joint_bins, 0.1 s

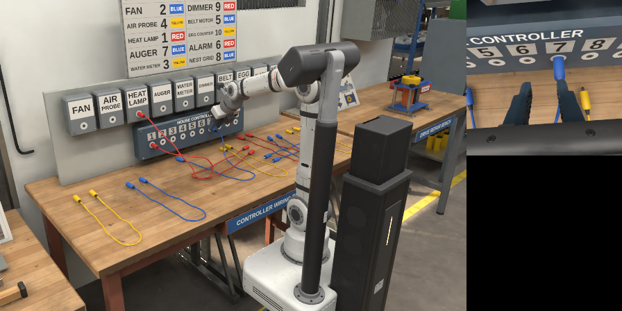R joints 6 -3 113 7 30 -11, 579 -38 117, 64 0 -77, 0 -100 0, 30. Torso joints 213. Base. Camera -616 932 661, 68 -61 -40, -67 -75 1

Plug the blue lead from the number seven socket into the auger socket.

120 124 133 126 127 129 69 128 128 128 128
